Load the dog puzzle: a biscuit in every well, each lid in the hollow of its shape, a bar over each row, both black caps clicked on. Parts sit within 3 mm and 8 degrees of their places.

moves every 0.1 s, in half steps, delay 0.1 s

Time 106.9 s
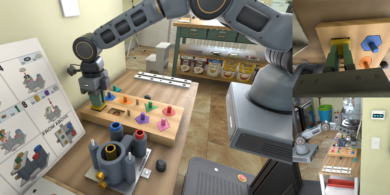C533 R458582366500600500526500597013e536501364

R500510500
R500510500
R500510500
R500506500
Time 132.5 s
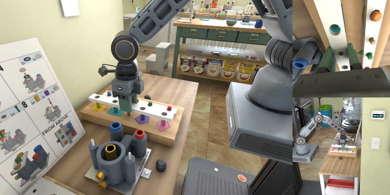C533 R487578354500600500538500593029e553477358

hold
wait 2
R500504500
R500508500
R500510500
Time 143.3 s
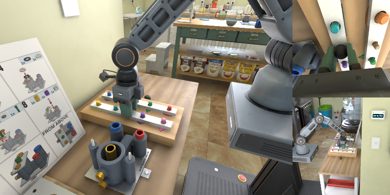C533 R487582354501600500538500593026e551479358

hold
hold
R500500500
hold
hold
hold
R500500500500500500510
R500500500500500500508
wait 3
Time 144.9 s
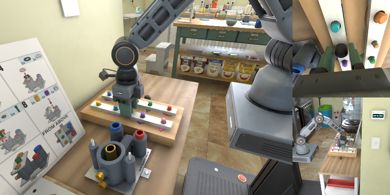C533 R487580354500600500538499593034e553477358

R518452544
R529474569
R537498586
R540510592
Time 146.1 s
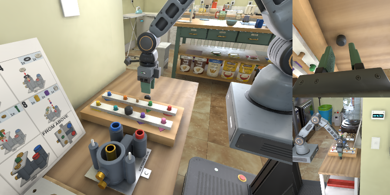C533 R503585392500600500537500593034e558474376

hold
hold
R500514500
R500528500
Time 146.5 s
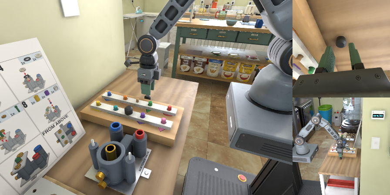C533 R503586392500600500538500593034e558474376

R500538500
R500538498
R500532498
R500520500
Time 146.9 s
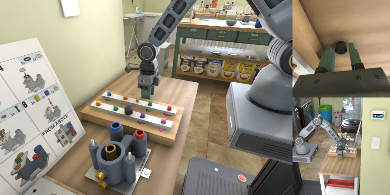C533 R503594392501600500538500593034e554479377

R500508502
hold
hold
hold
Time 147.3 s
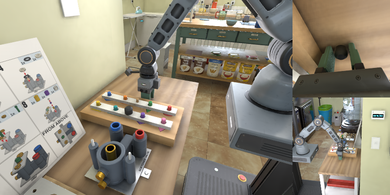C533 R503595392500600500538500593034e553479378

R500500500500500500465
hold
hold
hold
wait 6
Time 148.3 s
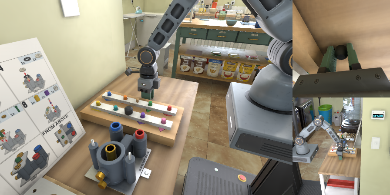C533 R503595392500600500538500593027e553479378

R500494500
R500484500
R497466494
R492448485
R486438469
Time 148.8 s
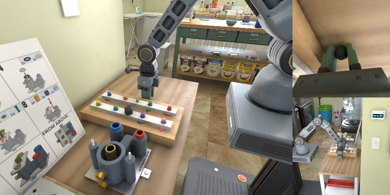C533 R503590391500600500538500593027e556475376

R478440454
R473446443
R470452437
R472470439
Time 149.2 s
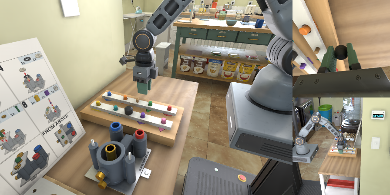C533 R498577381500600500538499593027e560471369

R475494449
R482514466
R492518485
R500514496
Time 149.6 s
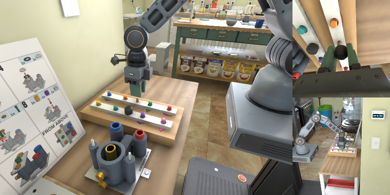C533 R493576371501600500537499593027e557473366

R500506500
hold
hold
R500500500
R500506500
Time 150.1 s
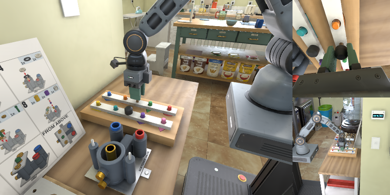C533 R493578371500600500538500593027e557473366

R500510500
R500510500
R502510500
R502512500
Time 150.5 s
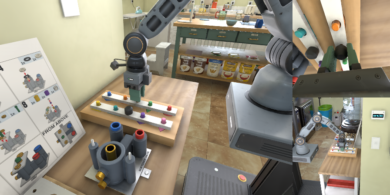C533 R493580371500600500538500593027e556474366

R500512500
R500510500
R500510500
R500510500
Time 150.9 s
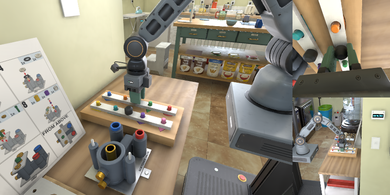C533 R493582371500600500538500593027e555475366

R500510500
R500514500
R500518500
R498500500
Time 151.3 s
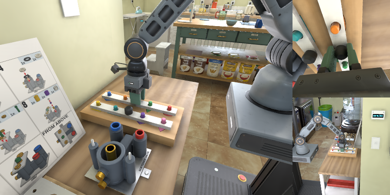C533 R493583371500600500538500593027e554476366

R500500500
hold
hold
hold
hold
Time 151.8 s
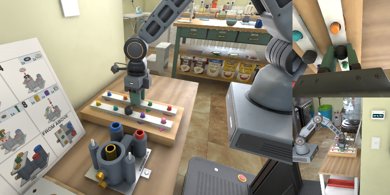C533 R493583371500600500537500593027e554476366

R500498500
R500496500
hold
hold
R500500500
hold
hold
hold
R500500500500500500515
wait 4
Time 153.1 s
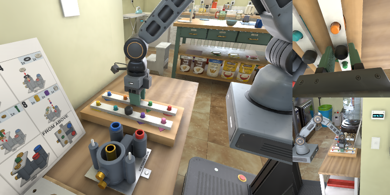C533 R493583371500600500537500593042e554476366

hold
R500494500
R500484500
R502468500
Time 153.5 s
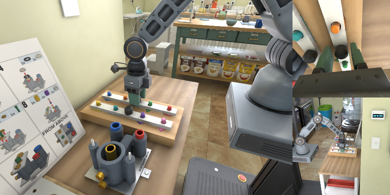C533 R493581371500600500537500593042e555475366

R504448500
R512432497
R525428491
R536428485
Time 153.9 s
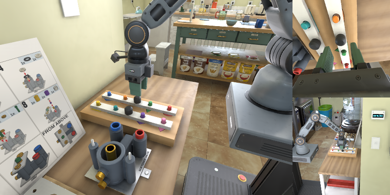C533 R496568370500600500537500593042e564468365

R546432482
R548438480
R544444482
R534456486
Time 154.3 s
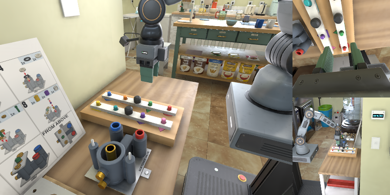C533 R507553366500600500537500593042e578460363

R525470491
R513484494
R506494497
hold
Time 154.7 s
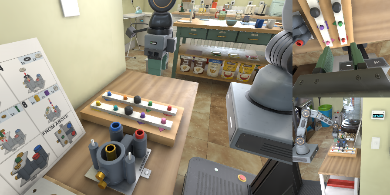C533 R510550365500600500538500593042e583458362

hold
hold
hold
hold
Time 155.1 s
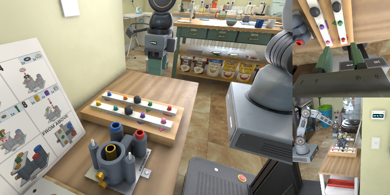C533 R510550365500600500537500593042e583458362

hold
hold
hold
hold
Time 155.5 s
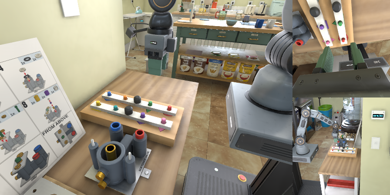C533 R510550365500600500537500593042e583458362

done
